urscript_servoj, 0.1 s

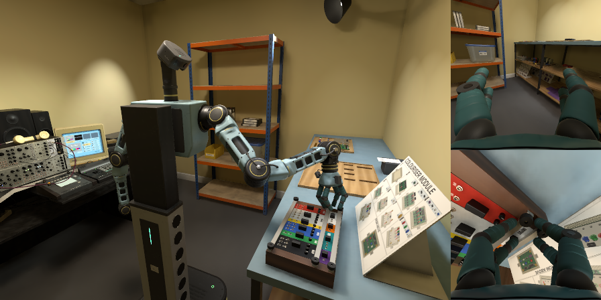R joints -31 39 64 91 31 -106 0, 125 -693 930, -20 -17 -97, 64 -77 0, 26, tips 19 -21 131, 19 21 131, -19 20 131, -19 -21 131. L joints -9 34 -80 37 48 96 89, 205 260 733, 83 -54 10, -55 -84 4, 112, tips 19 66 131, 19 -66 131, -19 -66 131, -19 66 131. Torso joints 767. Base. Camera -776 -673 1401, 86 42 -28, 44 -90 -2
servoj([-0.5436, 0.6725, 1.1237, 1.5926, 0.5345, -1.8555, -0.0047]) # right
rq_move(196) # right
set_thumb([0.019, -0.021, 0.131]) # right
set_index([0.019, 0.021, 0.131]) # right
set_middle([-0.019, 0.020, 0.131]) # right
set_ring([-0.019, -0.021, 0.131]) # right
servoj([-0.1523, 0.5961, -1.3886, 0.6508, 0.8350, 1.6781, 1.5469]) # left
rq_move(0) # left
set_thumb([0.019, 0.066, 0.131]) # left
set_index([0.019, -0.066, 0.131]) # left
set_middle([-0.019, -0.066, 0.131]) # left
set_ring([-0.019, 0.066, 0.131]) # left
set_torso([0.767])
set_base([0.000, 0.000, 0.0000])

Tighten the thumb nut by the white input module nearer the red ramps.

servoj([-0.5428, 0.6733, 1.1224, 1.5922, 0.5353, -1.8553, -0.0052]) # right
rq_move(221) # right
set_thumb([0.019, -0.015, 0.131]) # right
set_index([0.019, 0.015, 0.131]) # right
set_middle([-0.019, 0.016, 0.131]) # right
set_ring([-0.019, -0.016, 0.131]) # right
